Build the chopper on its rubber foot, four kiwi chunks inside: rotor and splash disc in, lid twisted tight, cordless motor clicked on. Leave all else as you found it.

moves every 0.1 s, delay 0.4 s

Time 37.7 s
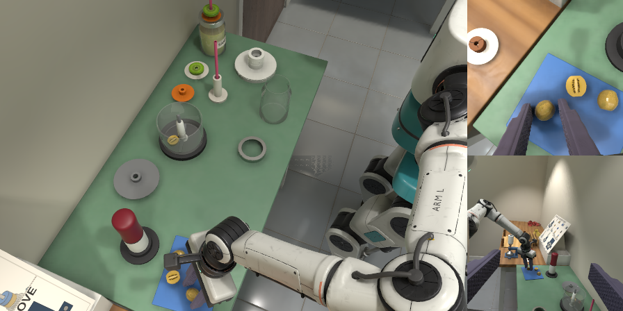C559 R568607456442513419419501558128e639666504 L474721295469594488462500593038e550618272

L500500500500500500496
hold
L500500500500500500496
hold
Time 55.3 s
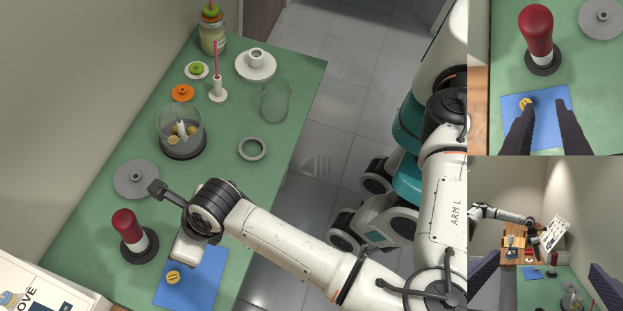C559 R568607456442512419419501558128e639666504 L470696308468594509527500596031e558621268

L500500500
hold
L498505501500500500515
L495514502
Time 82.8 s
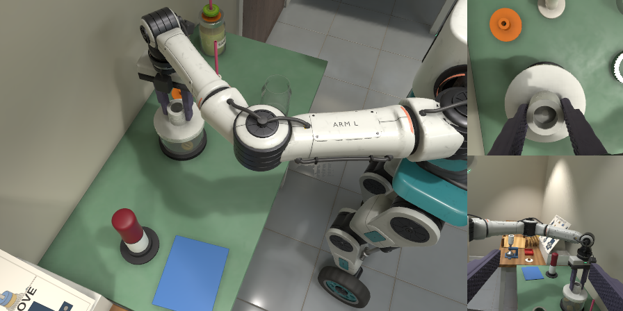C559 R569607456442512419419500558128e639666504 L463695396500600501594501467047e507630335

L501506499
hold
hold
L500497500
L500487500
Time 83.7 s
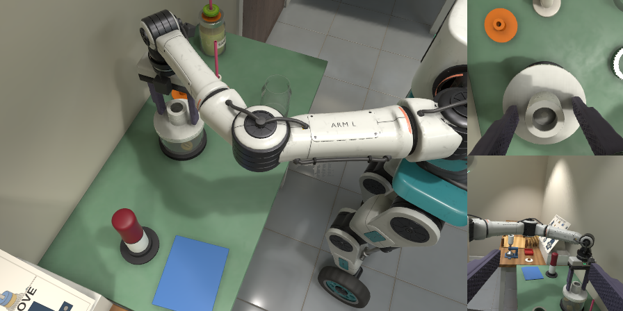C559 R568607456442512419419501558128e639666504 L463696396501600500593499464078e507629335

L495489485503485502500
L494491481503483502500
L494492479503483502500
L494494479503483502500
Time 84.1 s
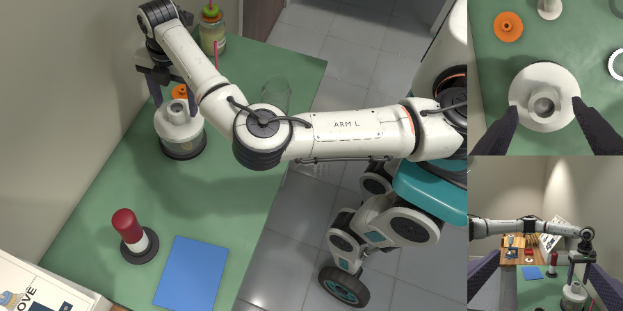C559 R568607456442512419419501558128e639666504 L463687395499600502596501471078e507626332

L494495479503482502500
L494495479503482502500
L493495478503483503500
L493496478502483503500
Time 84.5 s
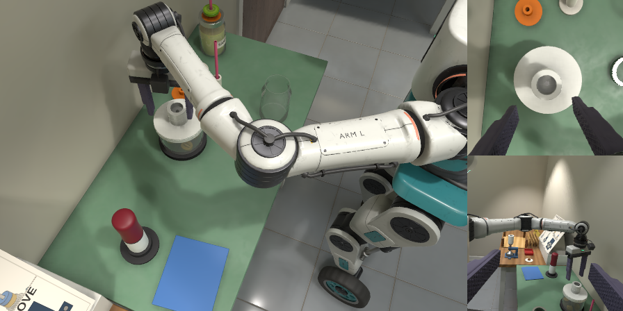C559 R568607456442512419419501558128e639666504 L460683386495600506600505496078e509626322

L494497478502483502500
L494497478503483502500
L493497478503482502500
L493497478503482502500
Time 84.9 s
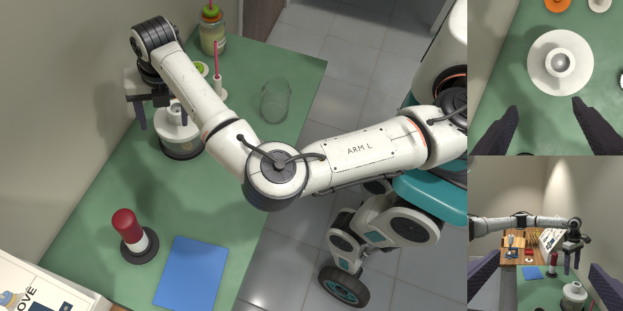C559 R568607456442512419419501558128e639666504 L457681377489599509597509523078e512626312

L493497478503483503500
L494497477503483503500
L494497477503483502500
L493497477503483502500
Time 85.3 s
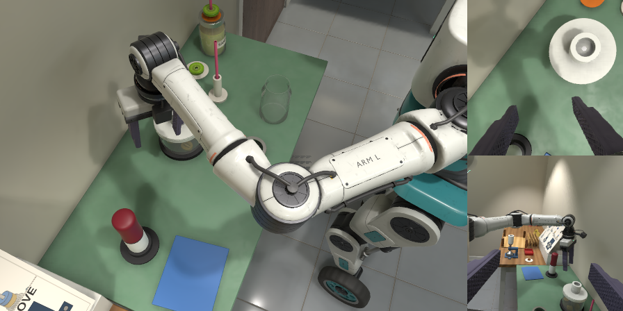C559 R568607456442512419419501558128e639666504 L454679367483598509587510549078e515626305

L493498477503482502500
L494498477503482502500
L493498477503483503500
L493497477503483503500
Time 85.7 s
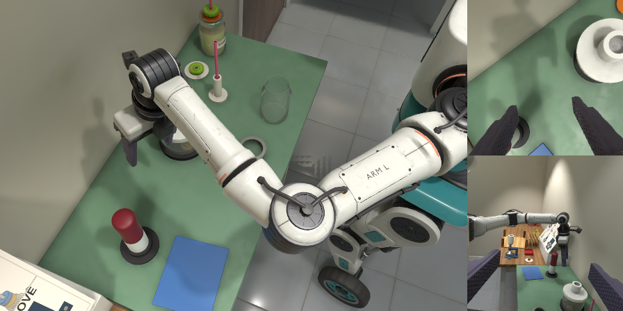C559 R568607456442512419419501558128e639666504 L451678357477597509570510570078e519627298

L494498477502483502500
L494498477502482502500
L494498477503482502500
L494498476503483503500
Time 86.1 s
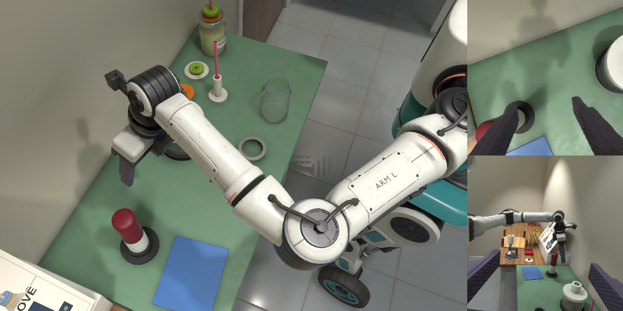C559 R568607456442512419419501558128e639666504 L448677347471596507549509587078e523627293

L494499476503483503500
L494499477503483502500
L494498478502484502500
L495498482502486502500
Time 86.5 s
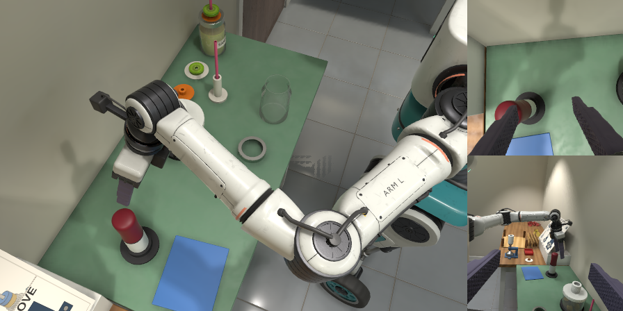C559 R568607456442512419419501558128e639666504 L446676337467594503523506597078e526627289

L496499486502489502500
L497500492501494501500
L499500497
hold
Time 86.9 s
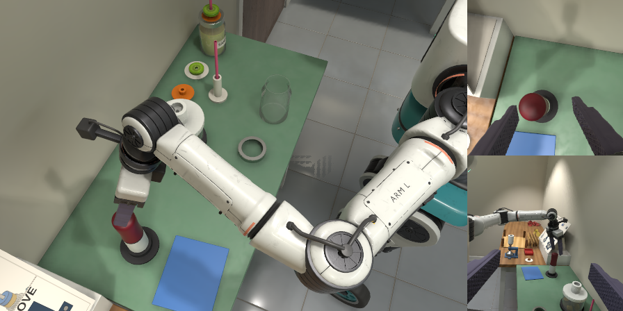C559 R568607456442513419419501558128e639666504 L443675327464593498499502600078e528627286

hold
L502509499
L503520498
L499528498
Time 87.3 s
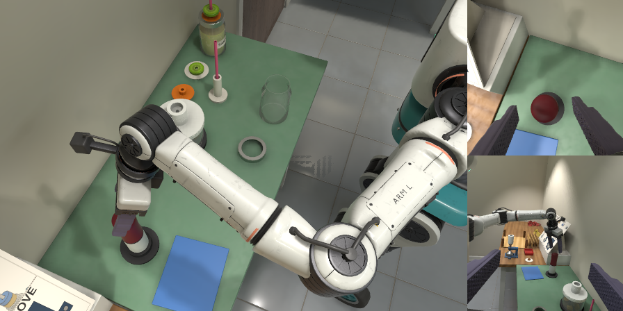C559 R568607456442513419419501558128e639666504 L442675324463593496491500600078e529627286

L495531499500500501500
L493530499
L493526499
L495520500
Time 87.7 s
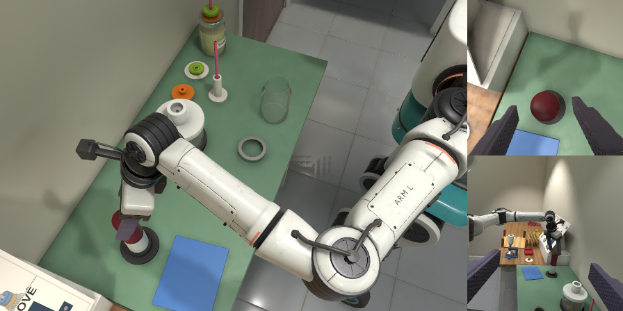C559 R568607456442513419419501558128e639666504 L443682323463593496491500600078e530628285

L497514500
hold
hold
L500500500
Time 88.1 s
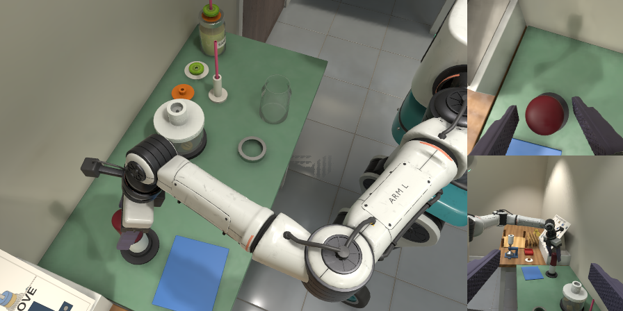C559 R568607456442513419419501558128e639666504 L440694323463593496491501600078e529630286

hold
L500500500500500500460
L500500500500500500460
L500500500500500500460
L500500500500500500460
L500500500500500500460
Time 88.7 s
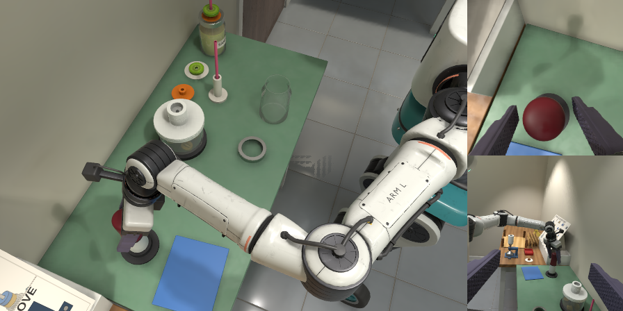C559 R568607456442513419419501558128e639666504 L439696323462593496491500600078e529630286

L500500500500500500490
L500498500500500500490
L500489500500500500490
L500477502500501500500
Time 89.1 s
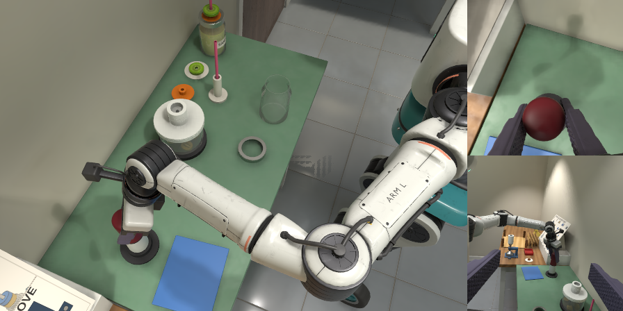C559 R568607456442513419419501558128e639666504 L439696323462593496491500600047e529630286

L503465511500503500500
Re501500500 L506459523500506500500e495492505
L509461534500507500500
L511466541500508500500
L513472545500508500500
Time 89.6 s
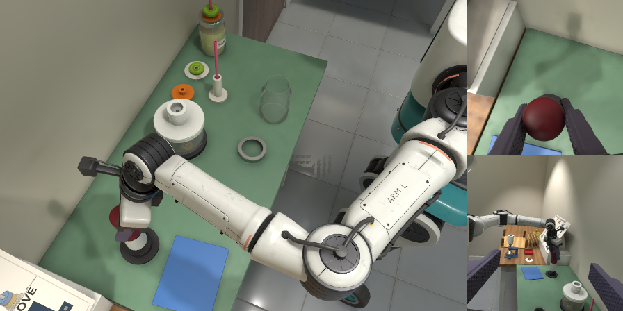C559 R568607456442513419419501558128e639666504 L440687325463593497493500600046e528629286

L513473547500508501500
L514476548500507500500
L514478549501507500500
L514480549501508500500e486491523
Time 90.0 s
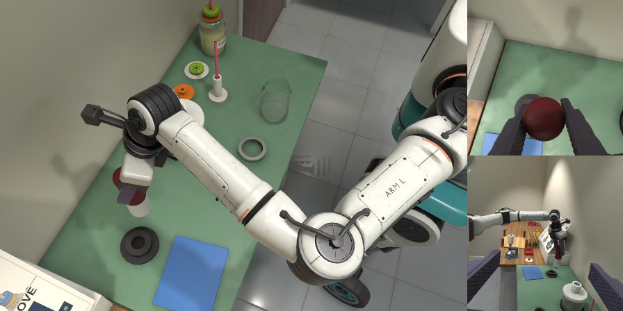C559 R568607456442513419419501558128e640666504 L445673341463593501505501600046e524626291

L514481549500508500500e486488526
L514483550500508500500
L514485551500508500500
L514488551500508500500
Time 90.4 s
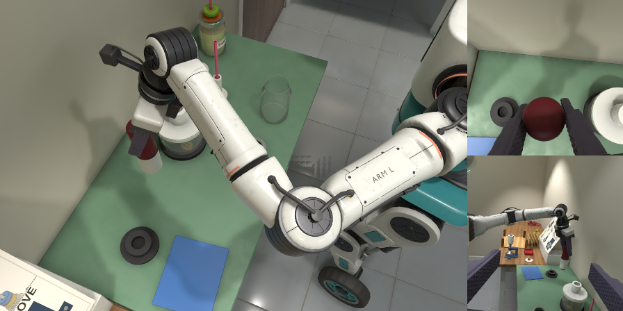C559 R568607456442513419419501558128e640666504 L451663363463593506516500599046e517623301

L514492548501507501500
L512499538501506501500
L508506526500504500500
L504505513500502500500
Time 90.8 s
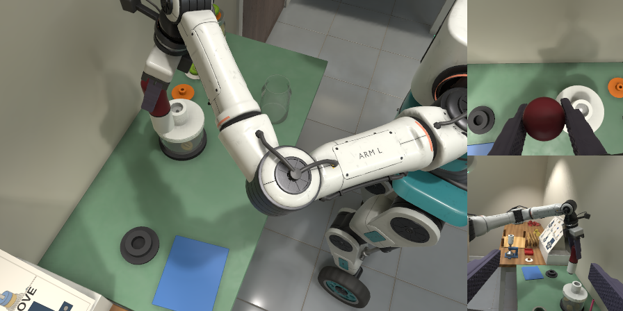C559 R568607456442513419419501558128e639666504 L457657385464593509528501596046e511619314

L501501504501501500500
L501499500
hold
hold
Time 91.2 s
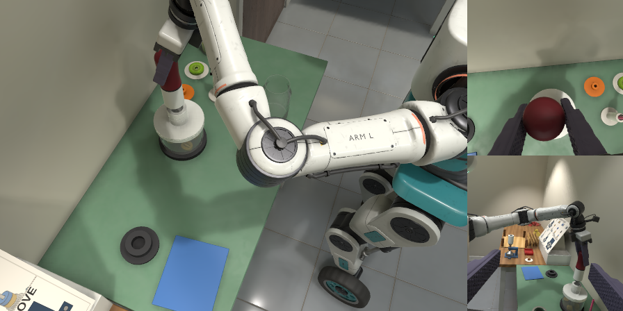C559 R568607456442513419419501558128e639666504 L460658397464593512533501594046e509619322

L501501500
L501503500499500500500
L501504500
L501504500
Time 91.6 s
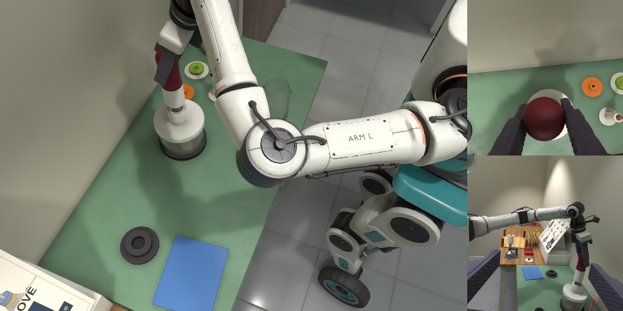C559 R568607456442513419419501558128e639666504 L460658397464593513534500594046e509619322

L500504500
L500504500
L500505500
L501505500
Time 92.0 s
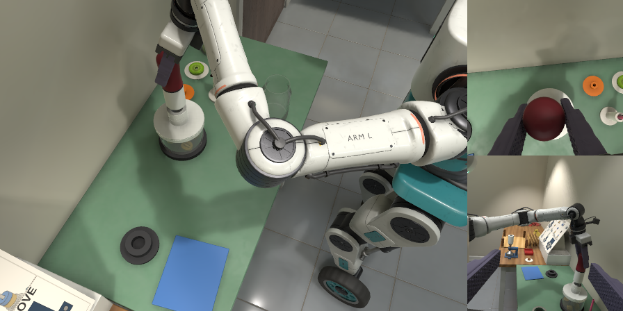C559 R568607456442513419419501558128e639666504 L461661397464593512534501594046e509620322

L501504500
L500504500
L500505500
L501505500
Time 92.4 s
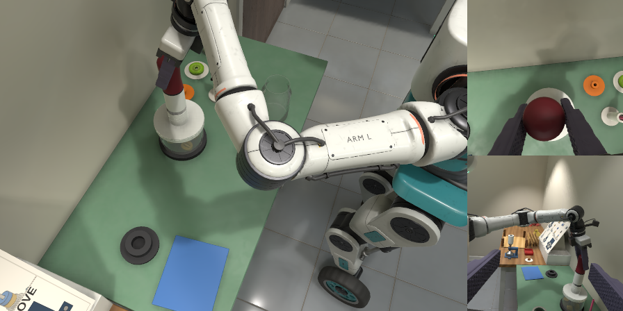C559 R568607456442513419419501558128e639666504 L461663397464593512534501594046e509621321

L501505500
hold
hold
L500501500
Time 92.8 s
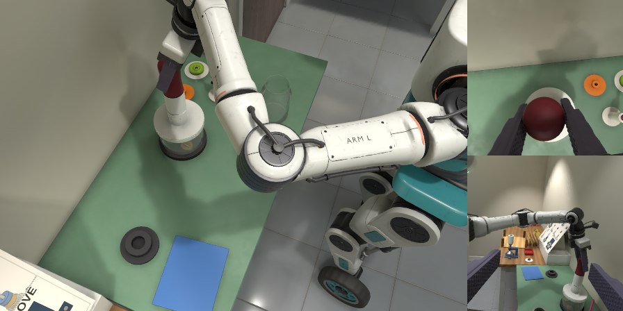C559 R568607456442512419419501558128e639666504 L461665397464592512534501594046e509622321

L500499500
L500496500
L500494500
hold
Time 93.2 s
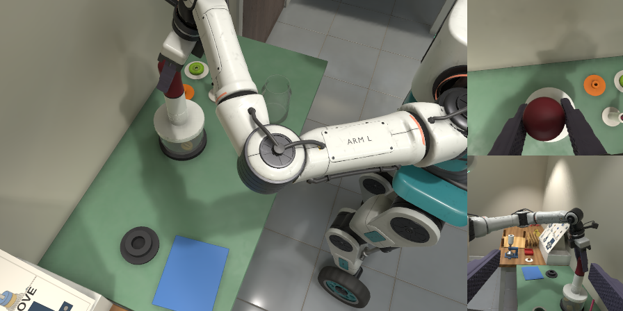C559 R568607456442513419419501558128e639666504 L461665397464592512534501594046e509622321

hold
hold
L501496500
hold
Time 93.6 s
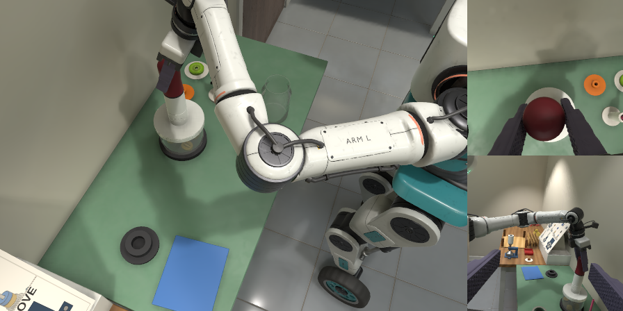C559 R568607456442513419419501558128e639666504 L460664397465593512534501594046e509622321

L501498500
L501501500
L501502500
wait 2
L500499500500500500540
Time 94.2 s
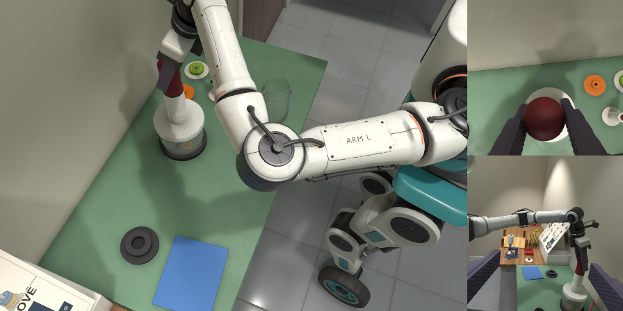C559 R568607456442513419419501558128e639666504 L460664397464593512534501594046e509622321

L500500500500500500540
L500500500500500500540
L501500500500500500540
L501501500500500500540
L500501500500500500540
L500501499500500500540
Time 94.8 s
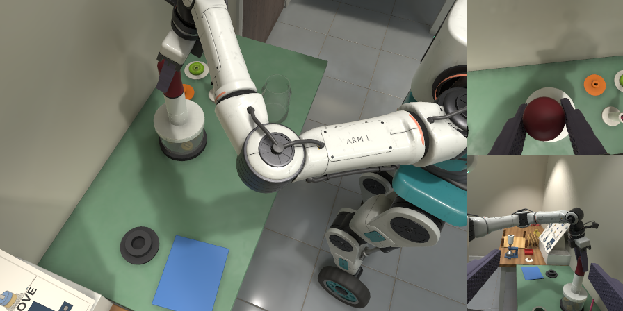C559 R568607456442513419419501558128e639666504 L460665397464593512534501594048e509622321

L500500500500500500525
L500500500
L503492499
L508480497
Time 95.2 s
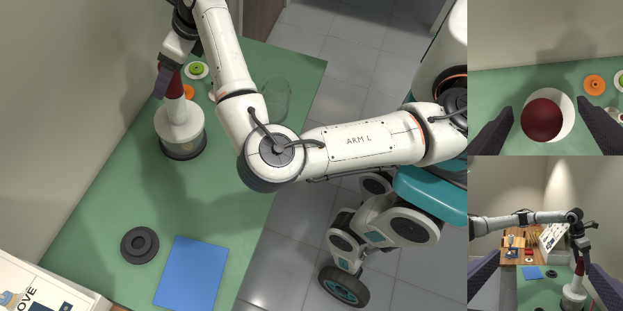C559 R568607456442513419419501558128e639666504 L461665397464593512534501594114e509622321

L517470494501500502500
L528468490502500505500
L536473487502500507500
L542483485503500508500e510496474
